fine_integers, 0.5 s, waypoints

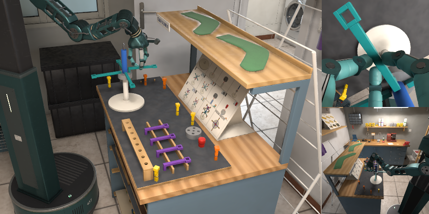R 150 -559 203, -6 -7 -100, -95 30 4, 12, tips 0 -13 151, 16 9 153, -10 6 151. Base. Camera -1132 -1275 834, 78 37 -51, 43 -90 1
15009,-55874,20328,18091,-24536,325,1221,0,-1312,15128,1579,912,15300,-1028,594,15126,0,0,0

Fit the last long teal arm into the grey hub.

14957,-55728,19705,18092,-24576,730,0,0,-1002,14954,694,420,14893,-515,301,14857,0,0,0
